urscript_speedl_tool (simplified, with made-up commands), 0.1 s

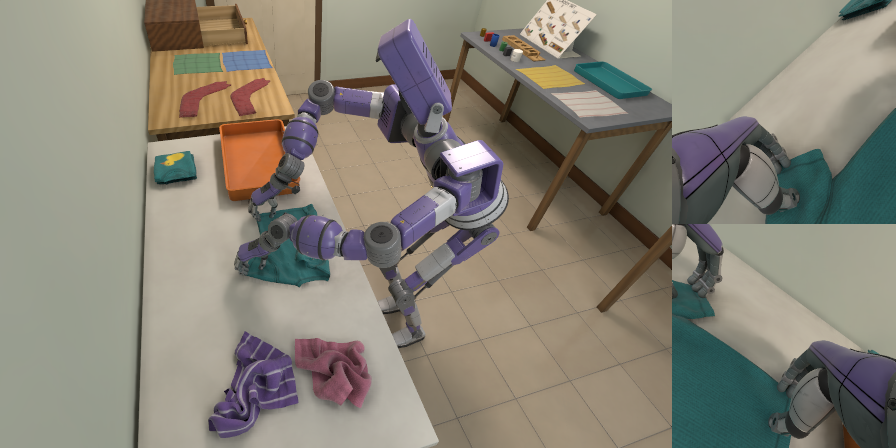R -204 1018 1032, 0 100 -1, -96 -1 -29, 29, tips 15 25 125, 21 68 126, 4 69 125, -12 70 122. L -211 1019 802, 0 100 0, 100 0 3, 29, tips 15 -25 124, 21 -69 125, 4 -68 125, -12 -70 122. Base. Camera 1034, 4 71 70, 100 -5 0

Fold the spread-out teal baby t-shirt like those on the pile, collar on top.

right: speedl(in_tool([0.000, 0.000, 0.000, 0.00, 0.00, 0.00]), a=5)
right: rq_move(179)
right: set_thumb([0.010, 0.014, -0.003])
right: set_index([0.000, -0.015, -0.002])
right: set_middle([0.000, -0.010, -0.004])
right: set_ring([0.000, -0.017, 0.000])
left: speedl(in_tool([0.000, 0.000, 0.000, 0.00, 0.00, 0.00]), a=5)
left: rq_move(180)
left: set_thumb([0.002, -0.014, 0.000])
left: set_index([-0.001, 0.019, 0.005])
left: set_middle([0.000, 0.000, 0.000])
left: set_ring([0.000, 0.015, 0.000])
set_base([0.000, 0.000, 0.00])
